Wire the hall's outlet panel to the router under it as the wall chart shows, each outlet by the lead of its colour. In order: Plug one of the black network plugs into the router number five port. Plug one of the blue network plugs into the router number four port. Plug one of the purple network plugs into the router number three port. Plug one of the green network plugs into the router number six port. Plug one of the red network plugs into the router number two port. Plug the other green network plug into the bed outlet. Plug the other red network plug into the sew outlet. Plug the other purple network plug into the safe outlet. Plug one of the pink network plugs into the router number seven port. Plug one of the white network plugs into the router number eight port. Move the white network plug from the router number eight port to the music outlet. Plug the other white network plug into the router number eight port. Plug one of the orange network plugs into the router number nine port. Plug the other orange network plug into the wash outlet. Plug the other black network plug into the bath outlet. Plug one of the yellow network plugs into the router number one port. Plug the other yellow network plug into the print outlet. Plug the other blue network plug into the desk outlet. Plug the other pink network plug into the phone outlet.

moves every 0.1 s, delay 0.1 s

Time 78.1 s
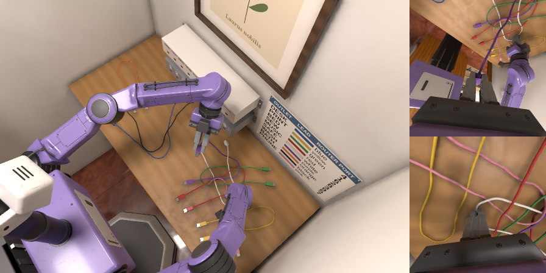C566 R533802310507599508425500566003e504688252 L495725340480579442595501469014e424697363

L476459519495477500500
L475460519495478500500
L474460519495478500500
L474460520495478500500
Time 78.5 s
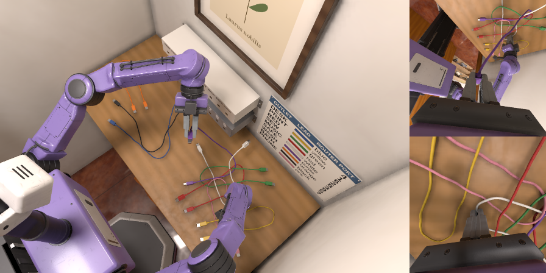C566 R533802310507599508425500566003e504688253 L488710346498575434600500497014e408689374

L475460521496478500500
L475460521496478499500
L475460521496478499500
L475460521496478499500
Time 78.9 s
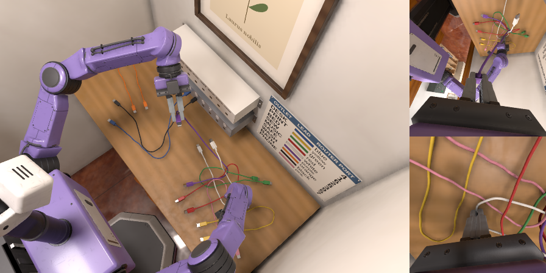C566 R533802310507599508425500566003e504688252 L479696354517571432597500524014e391684380

L476460521496478499500
L476460521496478498500e463496502
L476462521497479498500e465498501
L477464520497481498500
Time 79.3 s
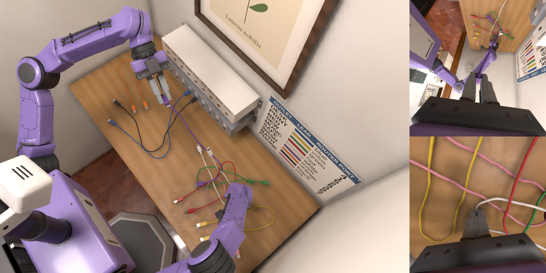C566 R533802310507599508425500566003e504688252 L471682361536567436587500550014e376681382

L482471516498485498500
L488480511498489499500
L494490506
L498495503500497500500
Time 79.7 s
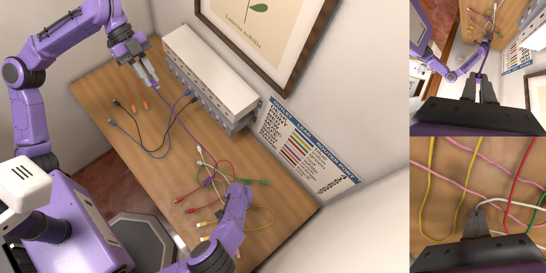C566 R533802310507599508425500566003e503688252 L464671368550564442575500566014e367680382

hold
hold
hold
hold
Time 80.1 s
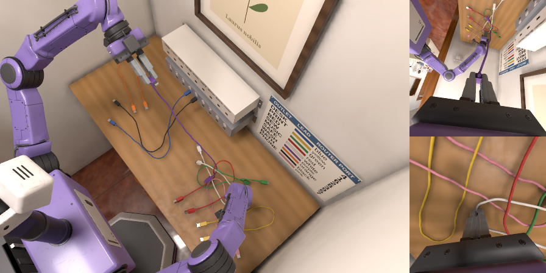C566 R533802310507599508425500566003e503688252 L463670368552564444573500568014e366680382

hold
hold
hold
hold
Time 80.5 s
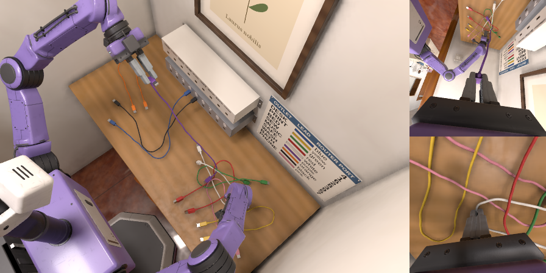C566 R533802310507599508425500566003e503688252 L463670368552564444573500568014e366680381

L497496502500498500500
L494492504499495499500
L490484509499491498500
L485478513499488498500
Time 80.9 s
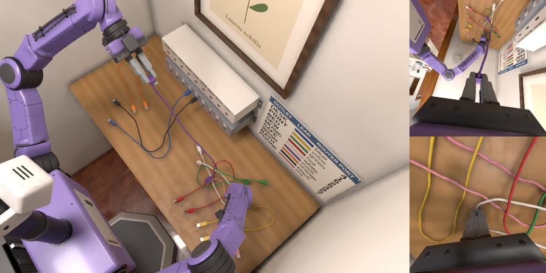C566 R533802310507599508425500566003e503688252 L463669369553564445572500570014e365680381

L482472516499485498500
L481470517498483498500
L481469518498483497500
L481469518498483497500
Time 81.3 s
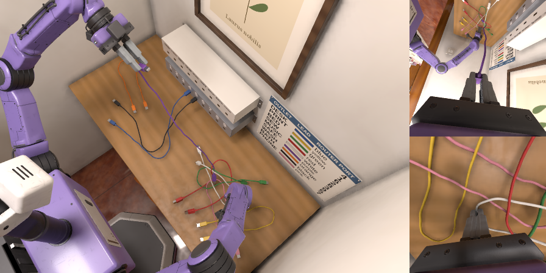C566 R533802310507599508425500566003e503688252 L457660374564561453559500581014e359679380

L480470518499483497500e488499496
L479469518499483497500e491500497
L479469518499483497500e494500499
L480469519499483497500e497499499
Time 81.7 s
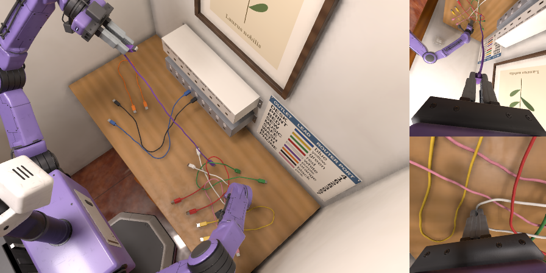C566 R533802310507599508425500566003e503688252 L450650381574558466541500591014e355678378

L480469519499483497500e499498498
L480469519500483497500e500496496
L480469519500483497500e501494494
L480469519500483497500e502494493
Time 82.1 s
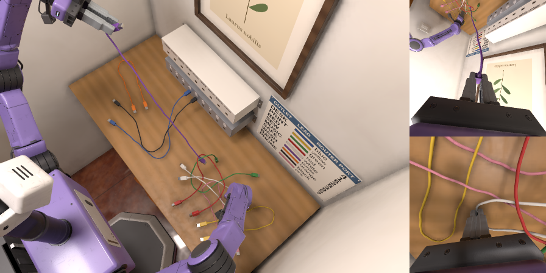C566 R533802310507599508425500566003e503688252 L443639388582554482521500598014e354677377

L480470518500483497500e503492493
L480472517500484497500e502491491
L484478513500488497500
L489485509501492498500
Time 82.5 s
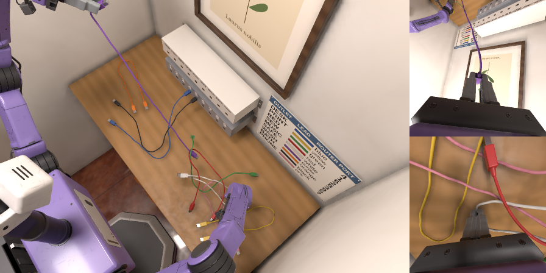C566 R533802310507599508425500566003e503688252 L436628394586551499501501600014e355674375

L494492505501495499500
hold
L499498501
hold
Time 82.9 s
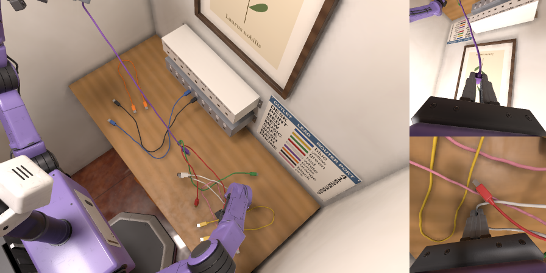C566 R533802310507599508425500566003e503688252 L433624397587550506493500600014e355672373

hold
L500500500
hold
hold
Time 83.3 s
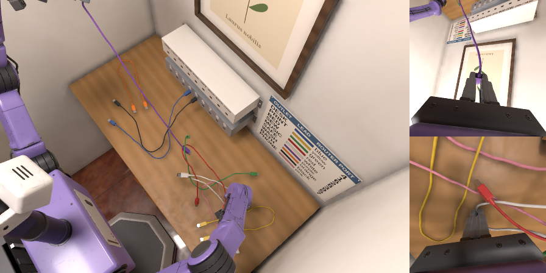C566 R533802310507599508425500566003e504688252 L433624397587550506493500600014e355672373

hold
hold
hold
hold
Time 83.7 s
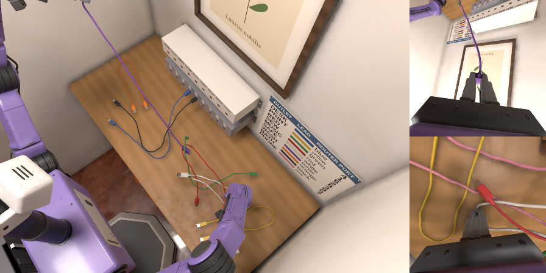C566 R533802310507599508425500566003e503688252 L433624397587550506493500600014e355672373

hold
hold
hold
hold
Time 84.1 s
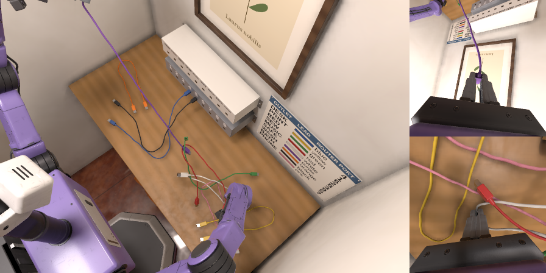C566 R533802310507599508425500566003e503688252 L433624397587550506493500600014e355672373

hold
hold
hold
hold
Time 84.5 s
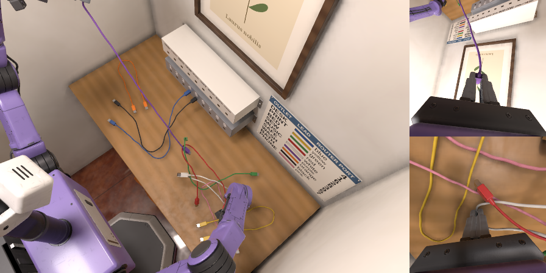C566 R533802310507599508425500566003e503688252 L433624397587550506493500600014e355672373

hold
L498505499
L496511499e492512509
L493522497e486523517
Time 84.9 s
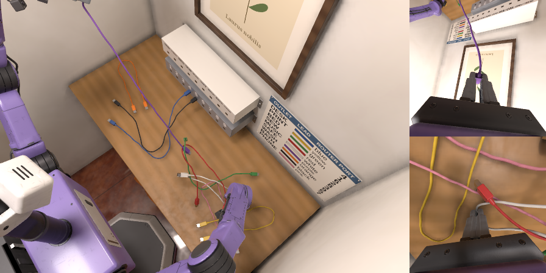C566 R533802310507599508425500566003e503688252 L433625397587550506493500600014e355673373

L490531497e482532521
L488537496e476536520
L487540495e474537516
L486542494
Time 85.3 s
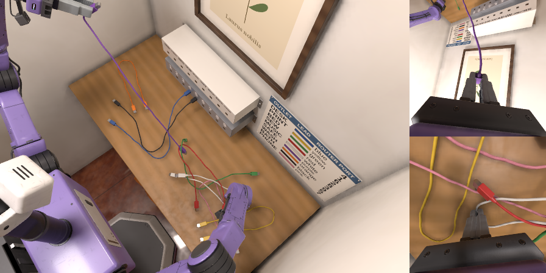C566 R533802310507599508425500566003e503688252 L430636396587549507493500600014e348683380

L487543494
L487543495
L488543495
L487542495
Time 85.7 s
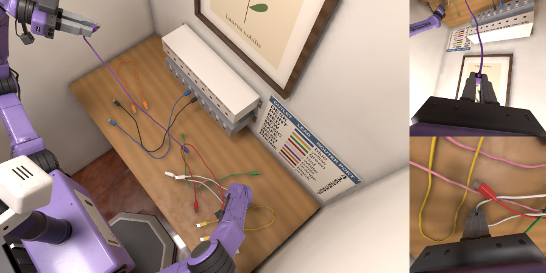C566 R533802310507599508425500566003e504688252 L425651394587549507493500600014e339696383

L487542494
L487542494
L489543494499500501500
L493545494499499503500
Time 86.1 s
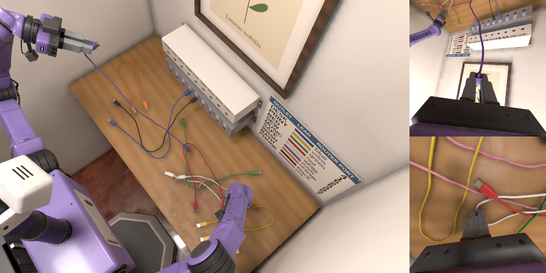C566 R533802310507599508425500566003e504688252 L421666392587549507493500600014e331709384

L498548493499497505500
L504551492499495506500
L509553491499494507500
L511554491499494508500
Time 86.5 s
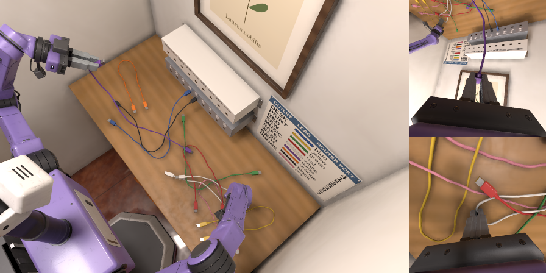C566 R533802310507599508425500566003e503688252 L420684390584553510488500599014e326721382

L512554492499493509500
L512555495498493509500
L513555500498493509500
L514556509498493509500
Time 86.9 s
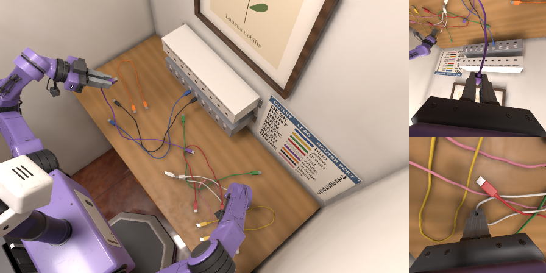C566 R533802310507599508425500566003e503688252 L425703388577562516480500598014e323728380

L515557518498492509500
L516558525497492509500
L517558528497491509500
L519557529497491509500
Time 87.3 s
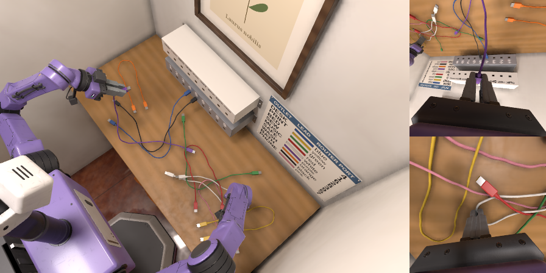C566 R533802310507599508425500566003e503688252 L430724394568571520471501596014e322730379

L522555530498491508500
L527552530498491508500
L532549531498491507500
L535547531497491506500
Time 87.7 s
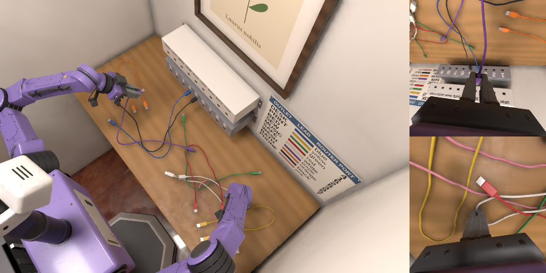C566 R533802310507599508425500566003e503688253 L439743404557578524460500592014e326726382

L537546531497491506500
L538544532497489506500
L539542533497487505500
L540538533498486504500
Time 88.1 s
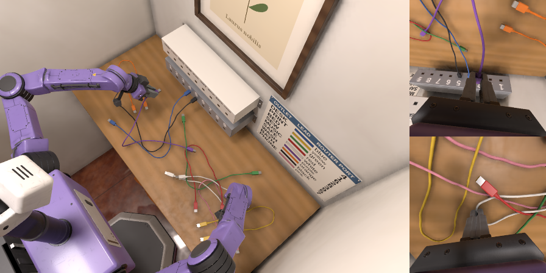C566 R533802310507599508425500566003e503688252 L452760415548584527450501586014e340715390

L539535532498487503500
L535530528499491502500e551493508
L529524524499494501500e543502506
L521516517e528503503
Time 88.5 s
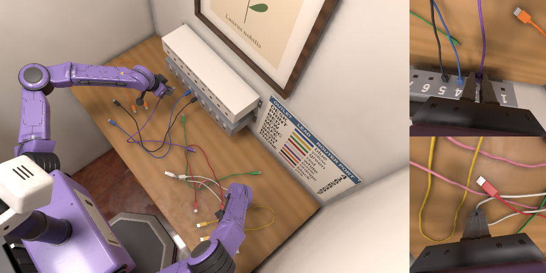C566 R533802310507599508425500566003e503688252 L465772426539587531438500579014e361708394

L514508511e519503502
L508503506
hold
hold
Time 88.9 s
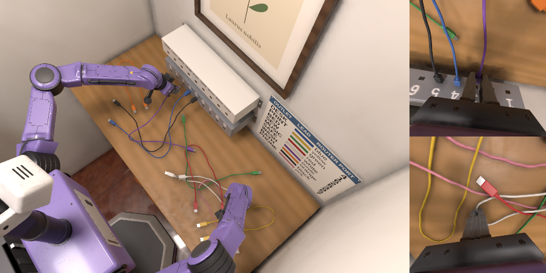C566 R533802310507599508425500566003e503688253 L470776430539587531437500577014e369709395

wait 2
L502499502
L504498504
L508498506
L510499508501500500500
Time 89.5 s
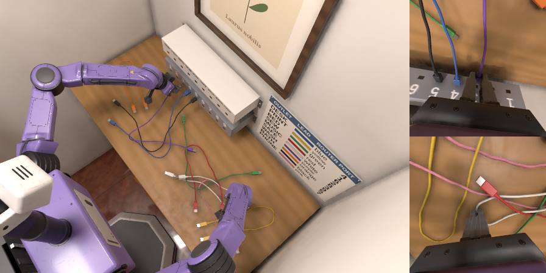C566 R533802310507599508425500566003e504688253 L471776430539587531437501577014e370709395

L512499509
L512499510502500499500
L513500511
L514500512502500498500
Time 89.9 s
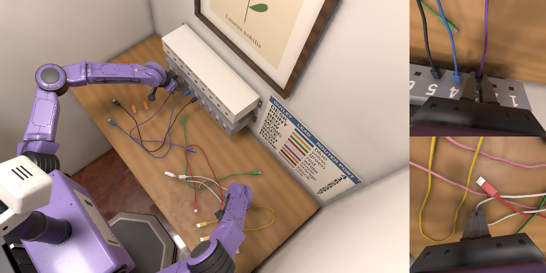C566 R533802310507599508425500566003e503688253 L474775433539586532437500577014e374709395

L514500512
L512500511502500497500
R503503501 L511500509502500497500
L508500506501500498500
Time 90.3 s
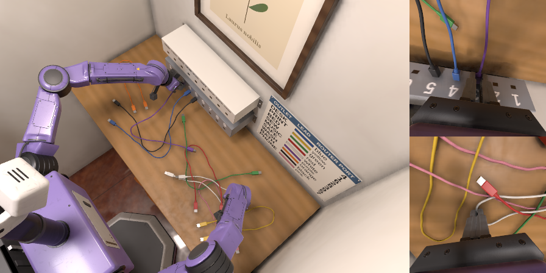C566 R532801310507599508425500566003e503688253 L475775434539587532437500578014e377709394

L503500502501500499500
L500500499500500500500
L499500499
R500500501 L499500499
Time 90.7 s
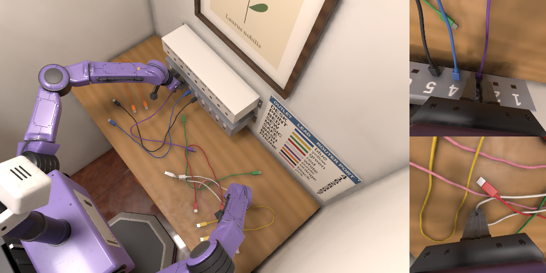C566 R533802310507599508425500566003e504688252 L476775434539587532437500578014e376709395

hold
hold
hold
hold
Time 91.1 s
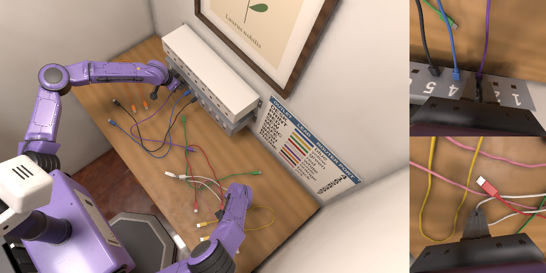C566 R533802310507599508425500566003e504688252 L476775434539586532437500578014e376709395

R500500500 L499500499
L500500499
R500500499 L500500499500500500513
hold
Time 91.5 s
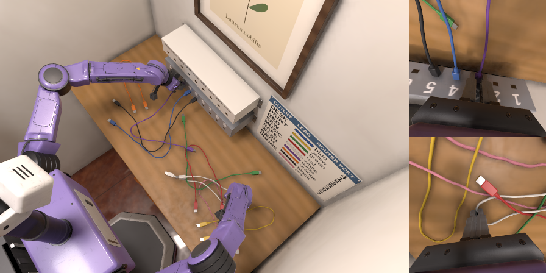C566 R533802310507599508425500566003e503688253 L476775434539586532437500578014e375709395

L499499499
hold
L499499500
L497495498
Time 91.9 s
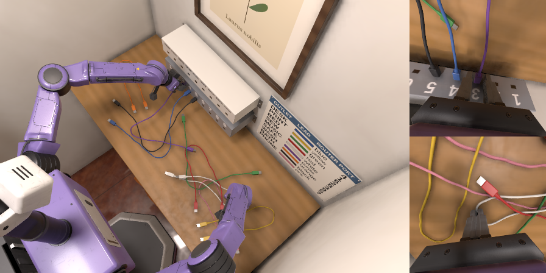C566 R533802310507599508425500566003e503688252 L475775434539586532437500578027e375708395

L494489495
L487479489e481494499
L482472483e475494499
L480471478500497500500
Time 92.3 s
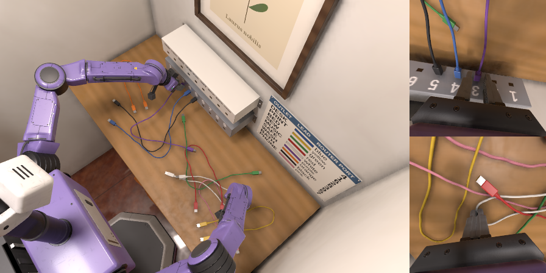C566 R533802310507599508425500566003e503688252 L473772432539586532437500578027e372707394

L484475476501493499500
L493486475501487499500
L503495475502482498503
L509503475502478498500
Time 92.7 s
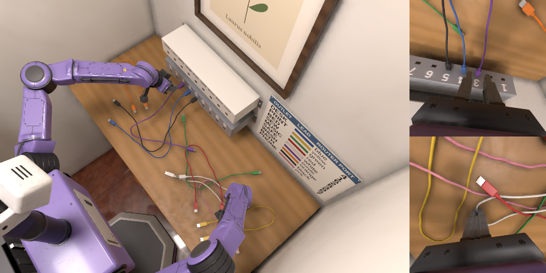C566 R533802310507599508425500566003e504688253 L467763425538585536432500573027e365704394

L512505475503477498500
L512506475504477498500e535485493
L512506475504477498500e538486491
L511507475504477498500e541487489
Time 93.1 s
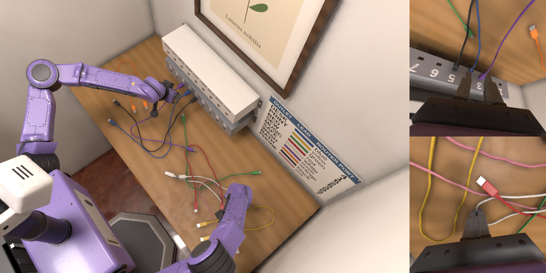C566 R533802310507599508425500566003e503688253 L471764416529583547414500552030e374698392

L511506475504476499503e544486485
L511507475504476499500
L511507475504477499500
L511507475504478499500
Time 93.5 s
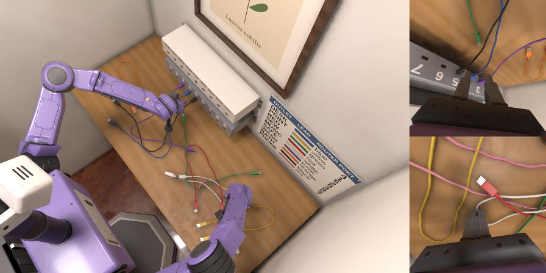C566 R533802310507599508425500566003e503688252 L475767407515580558403500525033e389694387

L510511476504478500500
L508522478503481500500e542505479
L507534482502485500500e538514484
L504545488501490500500e531522490
